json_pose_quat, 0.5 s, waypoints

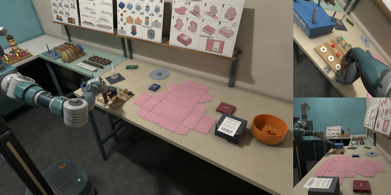R 467 -275 34, 1 -1 -100, 95 30 1, 19, tips 16 23 107, 17 70 108, 6 44 74, -10 40 66, -21 39 59. Base. Camera -198 -1174 834, 60 53 -60, 60 -79 -9
{"arm": {"position": [0.467, -0.275, 0.034], "rotation": [0.006, 0.590, 0.807, 0.001], "gripper": 0.019, "thumb": [0.016, 0.023, 0.107], "index": [0.017, 0.070, 0.108], "middle": [0.006, 0.044, 0.074], "ring": [-0.010, 0.040, 0.066], "little": [-0.021, 0.039, 0.059]}, "base": [0.000, 0.000, 0.000]}

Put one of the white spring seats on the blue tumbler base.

{"arm": {"position": [0.467, -0.275, 0.002], "thumb": [0.016, 0.022, 0.106], "index": [0.016, 0.071, 0.108], "ring": [-0.010, 0.040, 0.065], "little": [-0.021, 0.039, 0.060]}}
